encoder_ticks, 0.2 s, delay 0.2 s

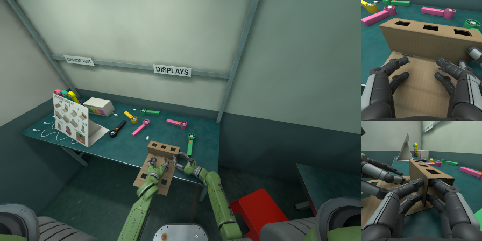R joints -5 -23 29 68 113 -58 -3, 498 28 47, 58 81 -8, 81 -58 3, 0, tips 19 0 144, 18 11 146, -18 8 146, -18 -5 144. L joints -16 -24 -2 120 -5 -47 123, 480 128 30, 83 -5 -55, -6 -100 0, 56, tips 18 36 147, 18 -36 147, -18 -37 147, -18 38 147. Torso joints 715. Base. Camera 109 -2 766, 71 -1 -70, -2 -100 0
1993,1789,2381,2821,3331,1387,2017,0,19,0,144,18,11,146,-18,8,146,-18,-5,144,1862,1779,2031,3411,1996,1515,3444,56,18,36,147,18,-36,147,-18,-37,147,-18,38,147,715,0,0,2048

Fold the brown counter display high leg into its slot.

1989,1791,2363,2824,3363,1396,1957,0,18,27,125,18,-32,113,-18,-35,112,-18,34,115,1870,1783,2023,3393,2001,1524,3434,56,18,36,147,18,-36,147,-18,-46,148,-18,31,146,714,0,0,2048
